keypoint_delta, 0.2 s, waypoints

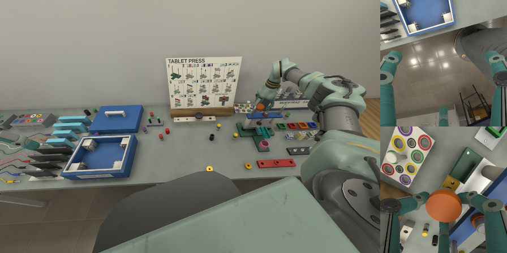R 415 527 571, -1 100 -1, 5 -1 -100, 48, tips 0 -34 146, 28 17 145, -25 16 144. L -408 228 109, 0 100 0, 95 0 31, 142, tips 0 82 147, 71 -41 147, -71 -41 147. Base. Camera 679, 0 78 63, 100 0 0

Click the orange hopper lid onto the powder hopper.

R502499498503500486501500516t500524492i472483486m526483486 L500500500500500501500500501 B500500500
